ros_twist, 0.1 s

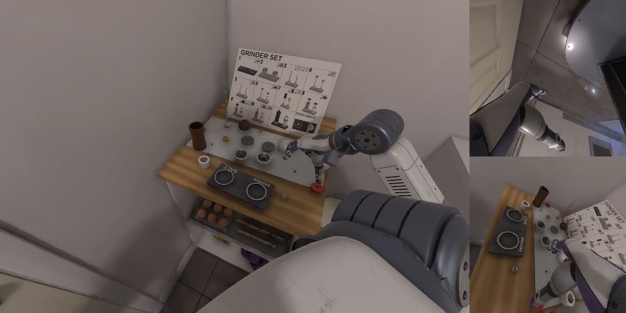R 285 -425 979, 0 0 -100, 100 0 0, 96, tips 15 -12 123, 23 105 124, 6 106 125, -10 40 67, -22 39 62. L 118 216 583, -98 2 -21, -20 -46 87, 96, tips 15 12 123, 21 -106 124, 4 -106 125, -13 -107 122, -28 -104 102. Base. Head -37 47. Camera 114 -48 1413, 55 -41 -73, -60 -80 0

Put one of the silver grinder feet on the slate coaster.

right_twist: {linear: {x: 0.161, y: 0.004, z: -0.053}, angular: {x: 0.00, y: 0.00, z: 0.00}}
right_gripper: {position: 0.078}
right_thumb: {thumb_x: 0.000, thumb_y: 0.041, thumb_z: 0.002}
right_index: {index_x: -0.004, index_y: -0.037, index_z: 0.003}
right_middle: {middle_x: 0.000, middle_y: -0.032, middle_z: 0.000}
right_ring: {ring_x: 0.000, ring_y: 0.000, ring_z: 0.000}
right_little: {little_x: 0.000, little_y: 0.000, little_z: 0.000}
left_twist: {linear: {x: 0.000, y: 0.000, z: 0.000}, angular: {x: 0.00, y: 0.00, z: 0.00}}
left_gripper: {position: 0.096}
left_thumb: {thumb_x: 0.000, thumb_y: 0.000, thumb_z: 0.000}
left_index: {index_x: 0.000, index_y: 0.000, index_z: 0.000}
left_middle: {middle_x: 0.000, middle_y: 0.000, middle_z: 0.000}
left_ring: {ring_x: 0.000, ring_y: 0.000, ring_z: 0.000}
left_little: {little_x: 0.000, little_y: 0.000, little_z: 0.000}
cmd_vel: {linear: {x: 0.000, y: 0.000}, angular: {z: 0.00}}
head: {pan: 0.00, tilt: 0.00}
